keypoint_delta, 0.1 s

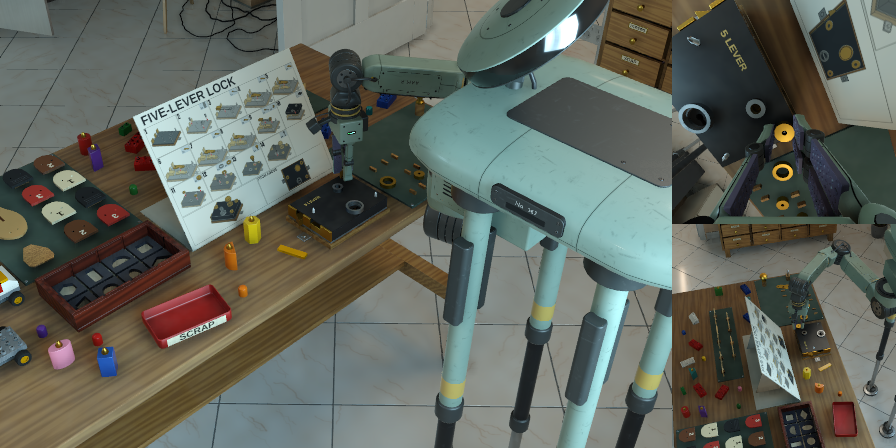R 19 1090 1556, 0 100 0, -30 0 95, 23. Base. Camera 1960, 0 63 78, 100 0 0

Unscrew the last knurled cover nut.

R500500501512500517488500483 B500500500
